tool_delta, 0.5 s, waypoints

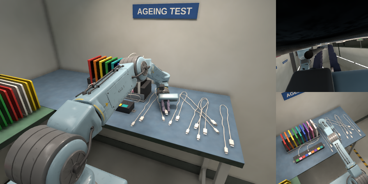R 137 450 685, 1 57 -82, 100 0 1, 15. Camera 1271, 0 45 89, 100 0 0

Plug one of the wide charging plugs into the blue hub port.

R400440489496523478485
